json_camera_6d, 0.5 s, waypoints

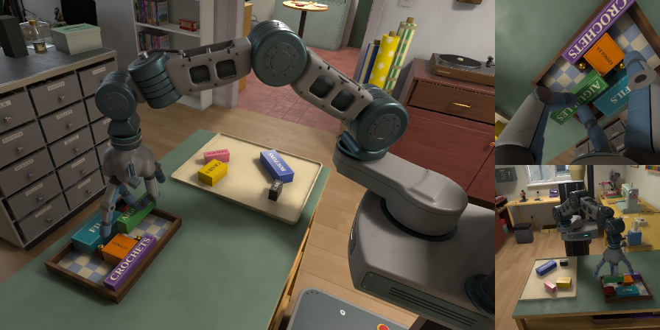R -255 84 715, -10 80 59, -92 -30 25, 7, tips 0 -14 156, 97 0 156, 0 13 156, -98 0 156. Base. Camera 605, 8 -81 -58
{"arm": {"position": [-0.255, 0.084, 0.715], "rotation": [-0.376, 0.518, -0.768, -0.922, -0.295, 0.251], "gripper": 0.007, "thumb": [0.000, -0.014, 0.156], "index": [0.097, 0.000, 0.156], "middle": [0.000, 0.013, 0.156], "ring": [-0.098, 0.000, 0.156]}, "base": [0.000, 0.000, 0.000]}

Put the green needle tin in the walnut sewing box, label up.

{"arm": {"position": [-0.256, 0.091, 0.720], "rotation": [-0.376, 0.518, -0.768, -0.922, -0.296, 0.252], "gripper": 0.000, "thumb": [0.000, -0.001, 0.149], "index": [0.097, 0.000, 0.156], "middle": [0.000, -0.007, 0.144], "ring": [-0.097, 0.000, 0.156]}, "base": [0.000, 0.000, 0.000]}
